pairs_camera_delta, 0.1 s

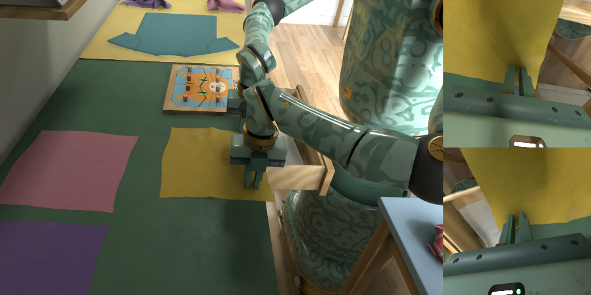R 62 -35 869, -7 76 65, -100 -7 -2, 9. L 67 79 736, -6 77 64, 100 6 2, 9. Base. Camera 1307, 5 -76 -65

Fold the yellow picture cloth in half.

R: position x=+1 y=+1 z=+1 rotation rx=+0.0 ry=+0.2 rz=-0.2 grip=+1 | L: position x=+2 y=+2 z=+1 rotation rx=-0.1 ry=+0.4 rz=-0.3 grip=+1 | base forward=+0 left=+0 turn_left=+0.0
